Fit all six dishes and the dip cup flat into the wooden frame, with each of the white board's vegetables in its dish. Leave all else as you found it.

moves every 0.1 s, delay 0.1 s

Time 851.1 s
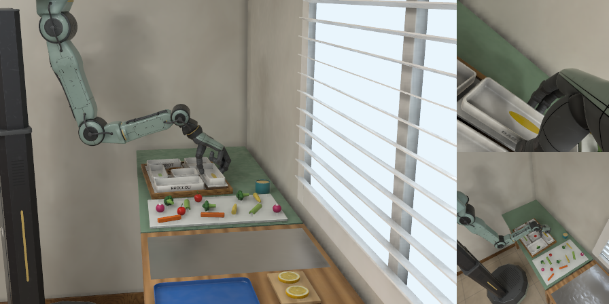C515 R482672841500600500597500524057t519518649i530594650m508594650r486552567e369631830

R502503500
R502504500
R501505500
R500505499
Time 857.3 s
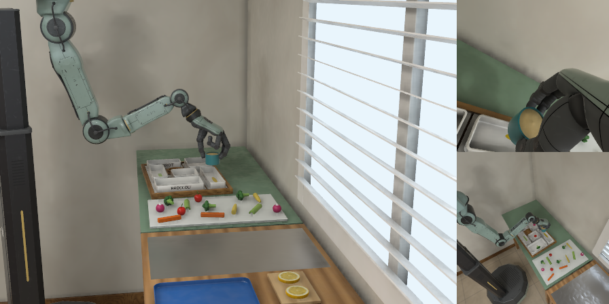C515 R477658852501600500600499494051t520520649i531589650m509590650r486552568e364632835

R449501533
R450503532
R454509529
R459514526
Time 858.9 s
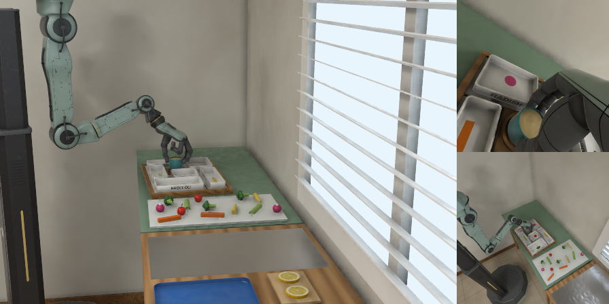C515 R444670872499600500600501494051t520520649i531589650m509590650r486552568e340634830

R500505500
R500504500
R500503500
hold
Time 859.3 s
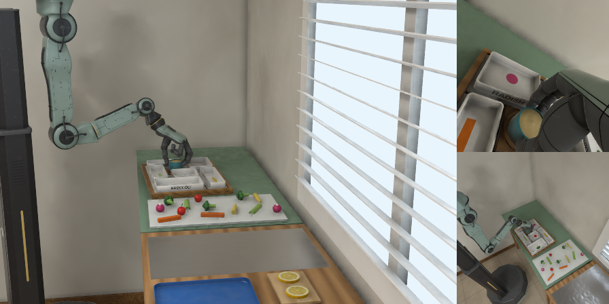C515 R444672872499600500600501494051t520520649i531589650m509590650r486552568e340634829

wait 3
Rt501508499i500496499m500496499
Rt500501500i500499500m500499500
Rt500499500i500501500m500501500
hold
Rt500499500i500502500m500502500
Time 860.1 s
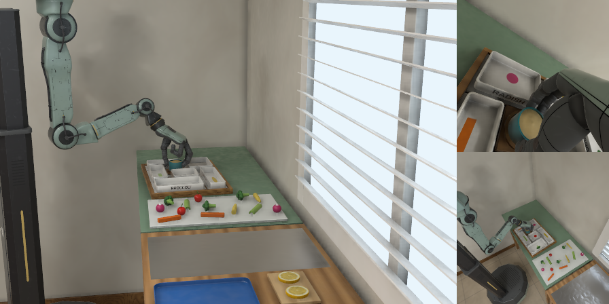C515 R444672872499600500600501494055t520517649i531591650m509591650r486552568e340634829

R500499500
R500496500t500496500i500505500m500505500
R500492500i500504500m500504500
R500481500t500498500i500504500m500504500r500499503
R500471500t500501500r500499506
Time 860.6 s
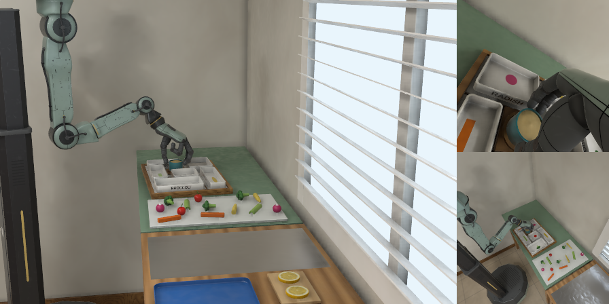C515 R444668872499600500600501494063t520514649i531595650m509596650r486552568e341634830

R500470500r500499506
R500475500r500499506
R500486500r500498505
Rr500498505
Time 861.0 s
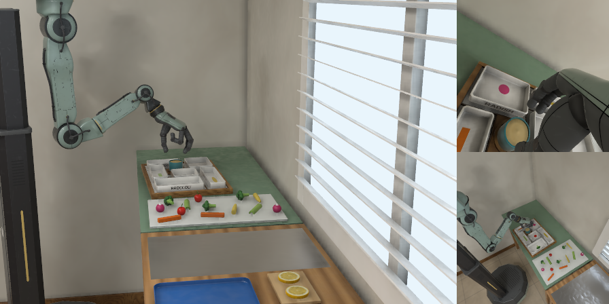C515 R444657872499600500600501494062t520515649i531596650m509596650r487550576e344634832

R500500500
hold
Rr500500501
Rt500497501i499505501m499495498
Rt499489502i495514502m498479487
Rt500479500i492522500m498463466
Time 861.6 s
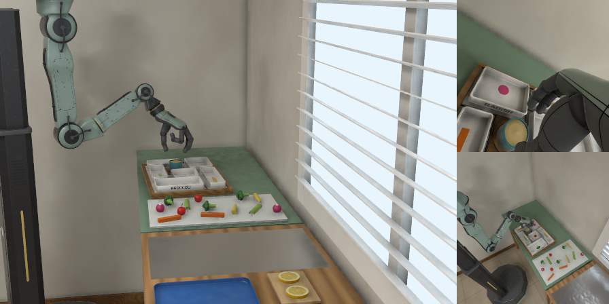C515 R444657872499600500600501494064t520514649i531599651m508594648r487549580e344634832

Rt500477498i492519499m500463450
Rt500482497i493515496m501480458
Ri496508498m501493474
Rt500496499
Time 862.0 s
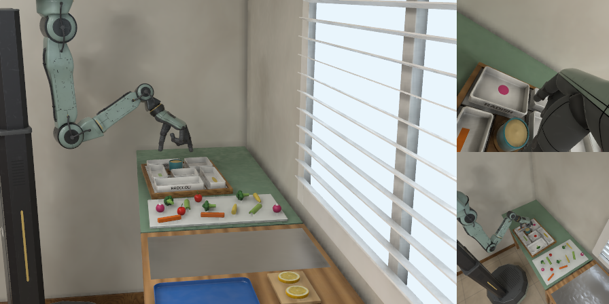C515 R444657872499600500600501494080t519489648i521622649m507554597r487549580e344634832

Rm500499495
hold
hold
B500500497
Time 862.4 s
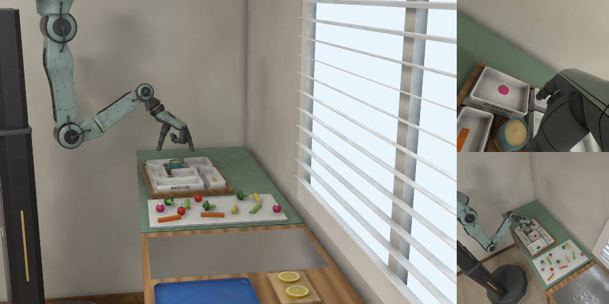C515 R444657872499600500600501494083t519487647i520625648m508553589r487549580e344634832

B500500492
B500500485
B500500479
R500500499 B500500472
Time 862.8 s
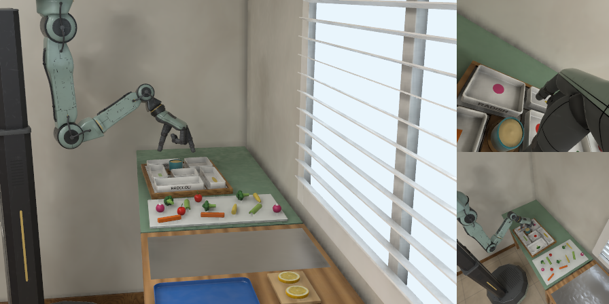C515 R446657867499600500600501490083t519487647i520625648m508553589r487549580e345634831

B500500466
B500500461
B500500456
B500500451
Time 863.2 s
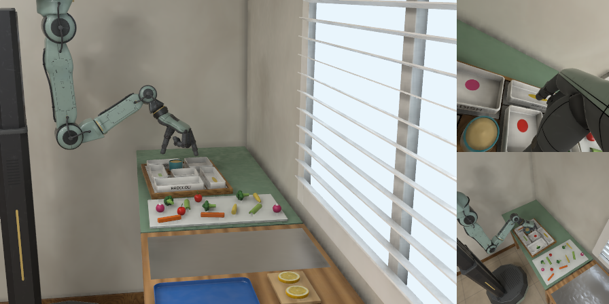C515 R450657852499600500598501478083t519487647i520625648m508553589r487549580e346634828

R500500499 B500500447
B500500444
B500500440
B500500437
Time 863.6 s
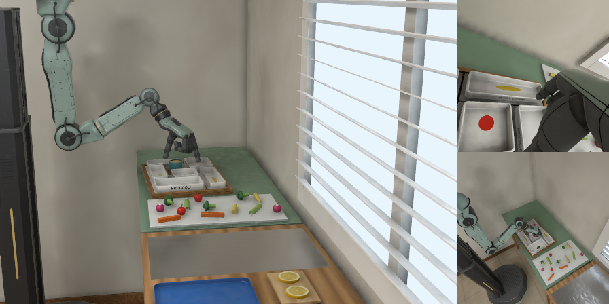C515 R453657829499600500592501462083t519487647i520625648m508553589r487549580e346634824

R500500500500501500500 B500500435
B500500434
B500500433
B500500433
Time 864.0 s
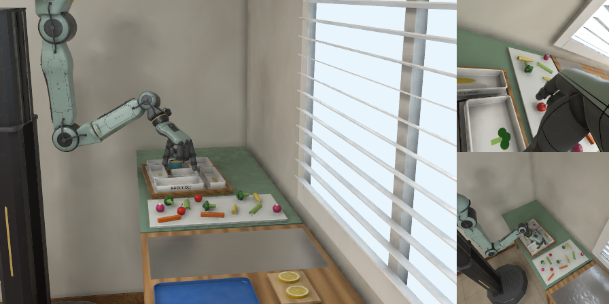C515 R452657803499600501582501443083t519487647i520625648m508553589r487549580e347634820

B500500433
B500500435
B500500437
B500500439
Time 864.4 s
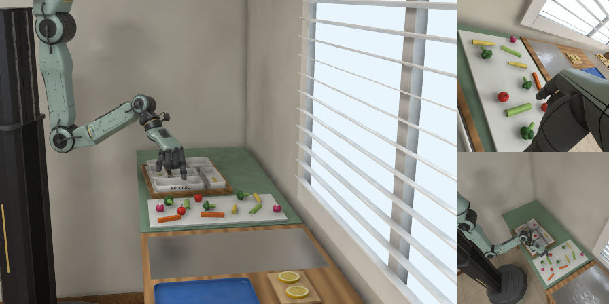C515 R446657777499600501569501427083t519487647i520625648m508553589r487549580e346634815

B500500442
B500500446
B500500450
B500500454
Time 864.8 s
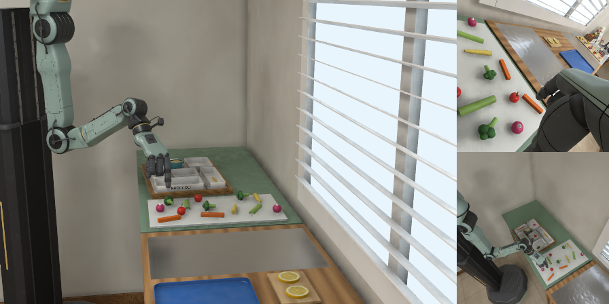C515 R437657757499600501555501417083t519487647i520625648m508553589r487549580e345634811

B500500460
B500500465
B500500471
B500500477
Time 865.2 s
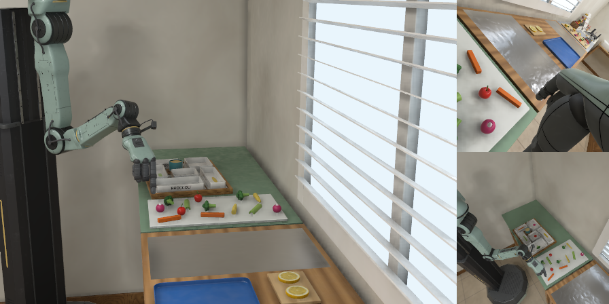C515 R429657744500600501546501411083t519487647i520625648m508553589r487549580e343634809

R501499501 B500500483
R501499501500499500500 B500500490
hold
hold
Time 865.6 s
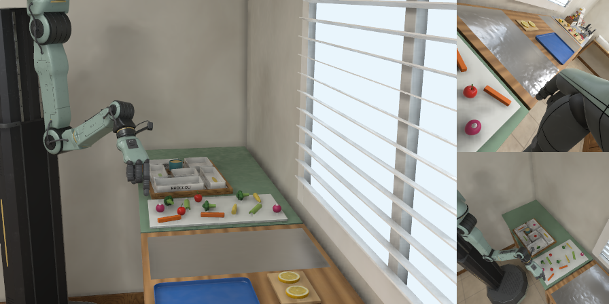C515 R426657741500600501543501410083t519487647i520625648m508553589r487549580e343634809

hold
B500500500
hold
Rt500505501i499494501
R508501502500502500500t500509502i499490502
R519503506500504500500t500512501i500488501
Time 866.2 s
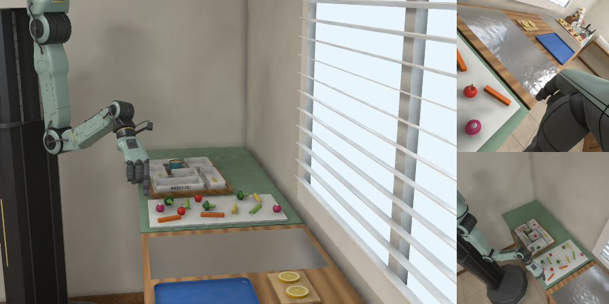C515 R427657742500600501542501409076t519491648i519619649m508553589r487549580e344634808

R533507510500507500500t500512500i500489500
R545509513500510500500t500511500i500490500
R552510515500512500500t500510500i500490500
R554509516500512500500t500510500i500489500
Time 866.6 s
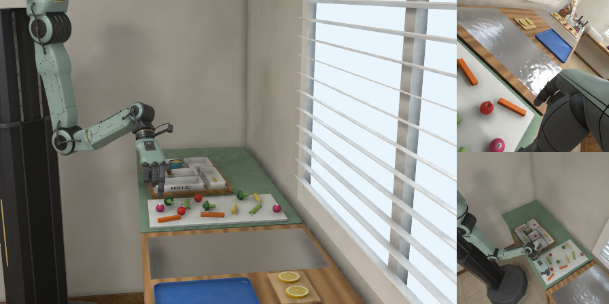C515 R446661747500600501528501404055t520505649i519606650m508553589r487549580e357633804

R552509517499512500500t500511500i500489500
R551510516499512499500t500510500i500495500
R549510515500511499500t500503500i500496500
R546510514500510500500t500503500
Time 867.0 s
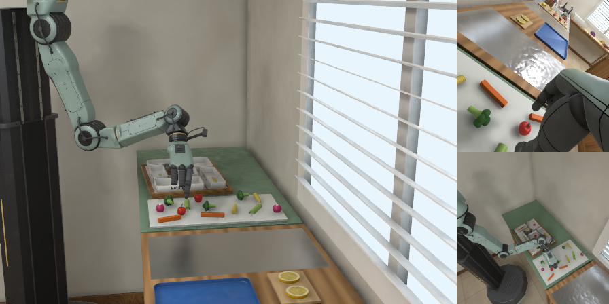C515 R469666755500600500510500401039t520517649i519596650m508553589r487549580e379626802

R536511511500508500500t500499500i500497500
R524512508500505499500i500499500
R512508504
Rt500505500i500495500m500500499r500500499
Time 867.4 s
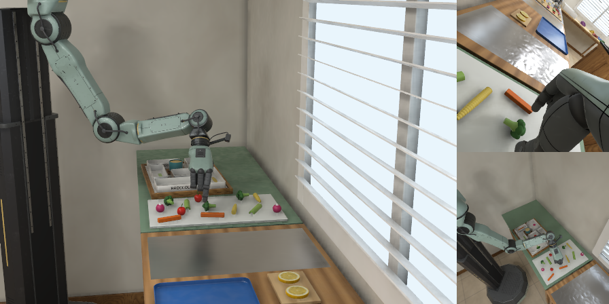C515 R481671759499600500502500400039t520516649i519594650m508553589r487549580e391621802

Rt500502500i500500501m500499500r500500501
Ri500501500m500500501r500500501
R500501500500501500500i500499500m500500501
R500507499500500500500t500504500i500494500
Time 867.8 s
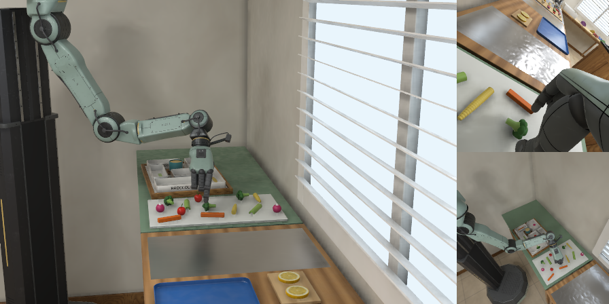C515 R480671759500600500501500400036t520518649i520594650m508553590r487549580e391621802

R499514498500498500500i500495500r500500499
R497518498t500505500i500494500
R499518499t500504500i500494500
R500513500500499500500t500504500i500494500
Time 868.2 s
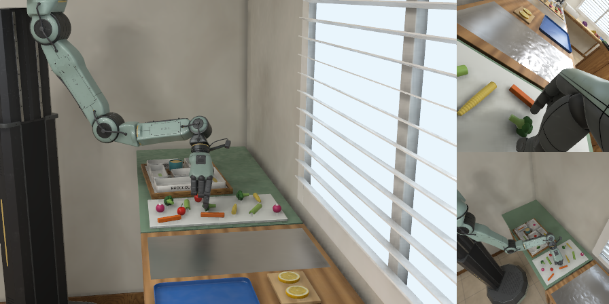C515 R480678758500600500503500400028t520523649i520587650m508552590r487549580e390621802

R500505501t500504500i500494500
Rt500505500i501493500
Rt500505500i501494500
Rt500501499i500497499
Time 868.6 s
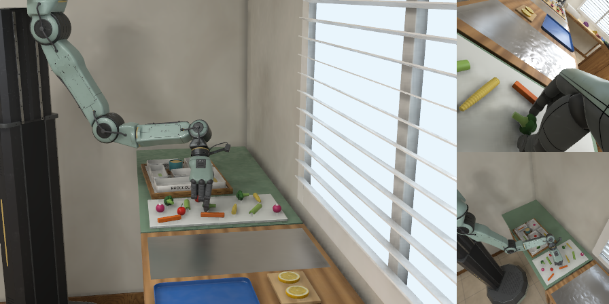C515 R480679758500600500504500400021t520526649i521581651m508552590r487549579e390621802

Rt500505499i500494498m500500498r500500498
Rm500500496r500500496
Rt500507499
Rm500500496r500500496
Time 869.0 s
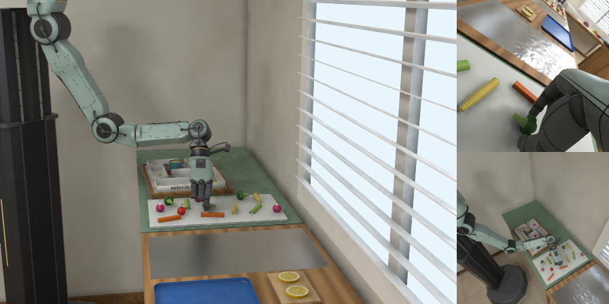C515 R480679758500600500504500400021t520526649i520580650m508553586r487549576e390621802

Rm500500496r500500497
Rt501506499m500500496r500501497
R500490500
R500476501500499500500m500500497r500501498
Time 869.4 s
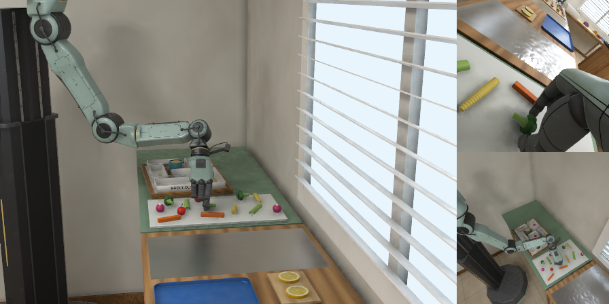C515 R480677758500600500504500400020t520527649i520580650m508553582r487549573e390621802

R496468508501493500500
R491467516501484500500
R488472523500478500500
R486483527500474500500
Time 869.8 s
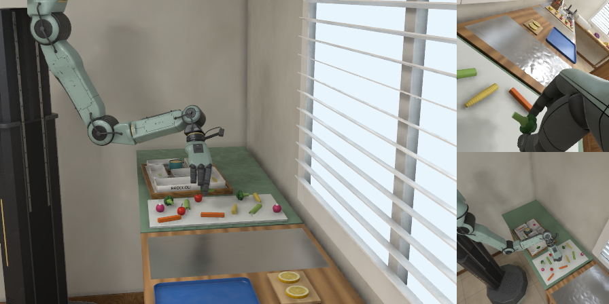C515 R477663764500600500525500403020t520527649i520580650m508553580r486550571e382625804

R485494530500471500500
R485499531500470500500
R484500531500471500500
R484500531501471500500
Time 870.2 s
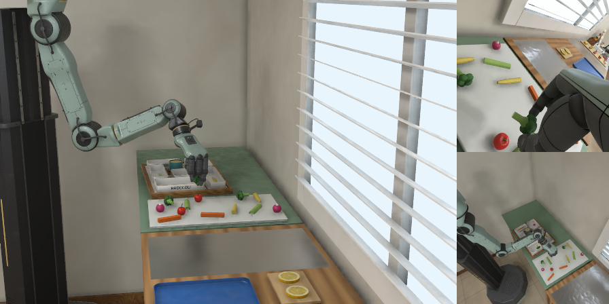C515 R470662778500600499564499423020t520527649i520580650m508553580r486550571e365631807

R485501531501470500500
R485501530501470500500
R485501530501471500500
R484501531501470500500
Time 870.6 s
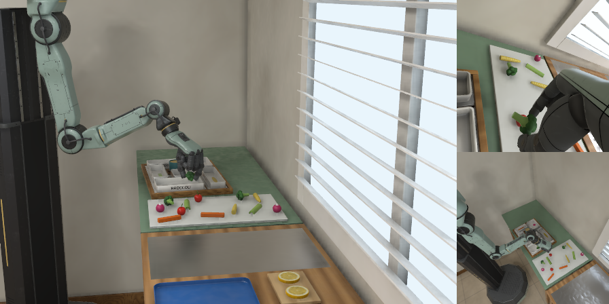C515 R463662791500600500591500459020t520527649i520580650m508553580r486550571e353634809

R484501531501470500500
R485503531501471500500
R486510530501471500500
R486521527501473501500
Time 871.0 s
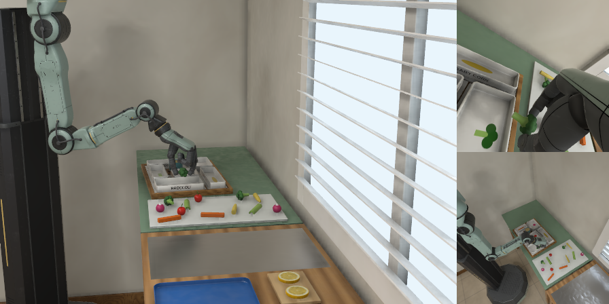C515 R456663805500600499600500504020t520527649i520580650m508553580r486550571e345634810

R489528521501479501500
R494530511501489500500
R498524504
R500512501
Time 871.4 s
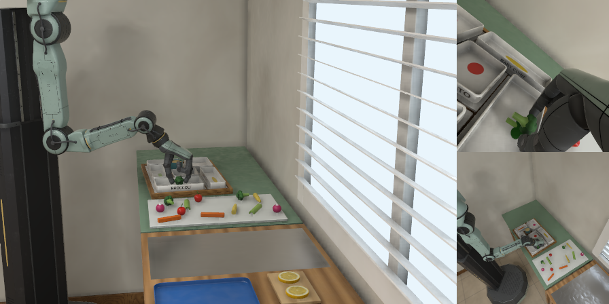C515 R453675811500600500597500523020t520527649i520580650m508553580r486550571e341634810

R500503500
hold
hold
R499501500t500503500i500497500
Rt500501500i500499500
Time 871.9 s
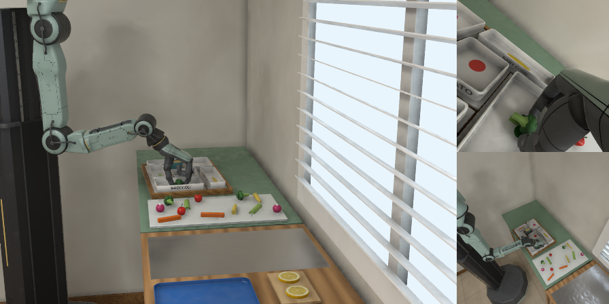C515 R453676811500600500597500523021t520527649i520580650m508553580r486550571e341634810

R499501500500499500500t500499500i500501500
hold
R500500500t500499500i500501500
Rt500499500i500501500
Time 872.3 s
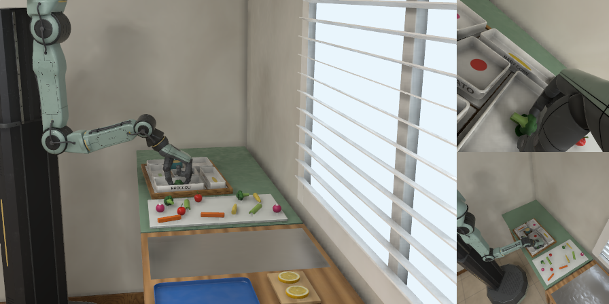C515 R453676811500600500597500524023t520525649i520582650m508553580r486550571e340634810

R500496500t500495500i499505500
R500492499t500492500i499510500m500499504r500499504
R500484497t500492500i499511500m500498505r500499506
R498477492500498500500t500496500m500500507r500499506
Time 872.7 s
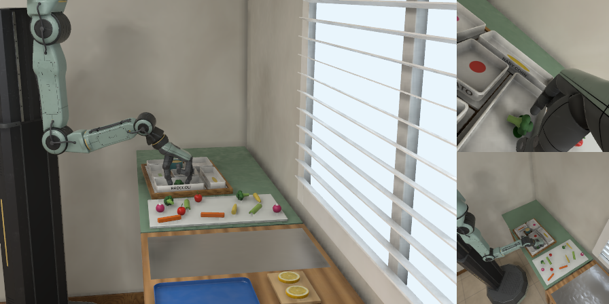C515 R453672810500600500597500524034t520519649i519591650m508552583r487549575e341634810

R495477475500494500500m500501506r500500504
R493481458500490501500r500500503
R492489449500488501500t500501500
R491496447500487501500m500500501
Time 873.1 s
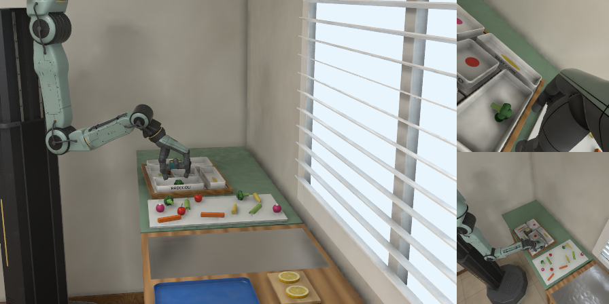C515 R450664794500600500593500537037t520518649i519594650m508552589r487549579e347634808

R490503448500487501500
R491508451500488500500
R493513464500491500500
R496517480500495501500
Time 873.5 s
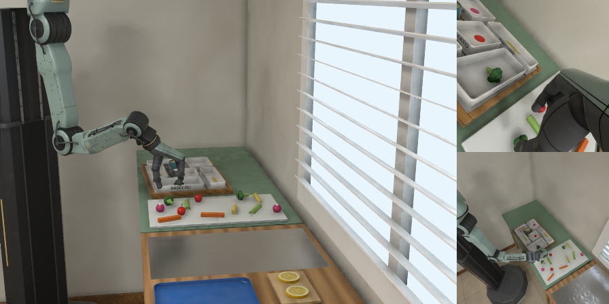C515 R446667774501600501585499553036t519518649i519594650m508552589r487549580e355633800

R498513492499498501500
hold
hold
hold
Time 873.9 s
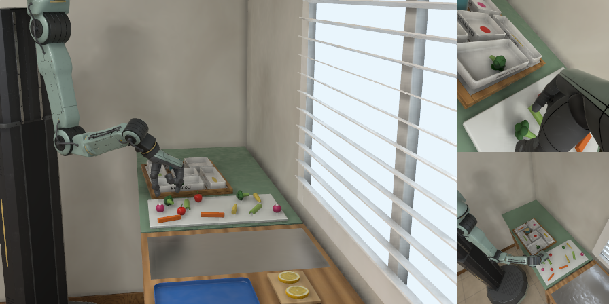C515 R446671772500600500584500554036t519518649i519594650m508552589r487549580e355633800

hold
R501508500t500503500i500496500
R501516500500501500500t500505500i500494500
R500519500
